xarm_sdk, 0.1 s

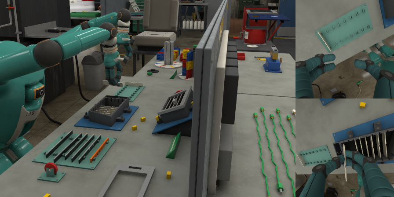R 519 54 143, 6 26 -96, -23 -94 -26, 0, tips 0 -7 145, 12 7 146, -12 7 146. L 435 389 160, -6 -11 -99, -51 -85 13, 41, tips 0 30 129, 12 -28 131, -12 -29 131. Base. Camera 972 -1312 554, -21 92 -32, 97 22 0
right.set_servo_cartesian([519.0, 53.6, 142.9, -164.7, 0.0, -13.9])
right.set_gripper_position(0)
right.move_thumb(0.0, -6.9, 144.5)
right.move_index(11.5, 7.0, 146.2)
right.move_middle(-11.5, 7.0, 146.2)
left.set_servo_cartesian([435.2, 389.2, 160.3, 172.7, 0.0, -31.0])
left.set_gripper_position(276)
left.move_thumb(0.0, 29.6, 129.4)
left.move_index(11.5, -28.3, 130.6)
left.move_middle(-11.5, -28.5, 130.8)
base.move(0.0, 0.0, 0.0)

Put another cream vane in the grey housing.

right.set_servo_cartesian([522.0, 52.2, 129.1, -173.7, 0.0, -8.4])
right.move_thumb(0.0, 15.7, 130.4)
right.move_index(11.5, -11.5, 136.7)
right.move_middle(-11.5, -11.5, 136.7)
left.set_servo_cartesian([434.8, 398.2, 145.4, 179.3, 0.0, -31.1])
left.set_gripper_position(277)
left.move_thumb(0.0, 29.9, 130.1)
left.move_index(11.5, -28.8, 130.5)
left.move_middle(-11.5, -28.6, 130.7)
